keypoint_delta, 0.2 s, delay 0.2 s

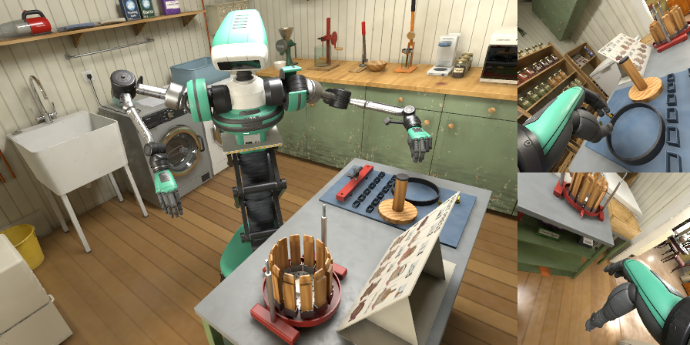R -384 671 963, -1 100 0, 41 0 -91, 96, tips 15 -12 123, 21 105 125, 4 106 125, -12 107 122, -28 104 102. L 586 667 1140, -3 88 -46, 6 47 88, 20, tips 15 -30 124, 23 -65 126, 7 -65 125, -10 -40 66, -22 -39 60. Base. Camera 808, -5 50 86, 99 10 0

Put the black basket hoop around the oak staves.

R500500499t500500500i500501500m500500500r500500500l500500500 L495569552497477449498455454t500500500i500500500m500500500r500500500l500500500 B500500500
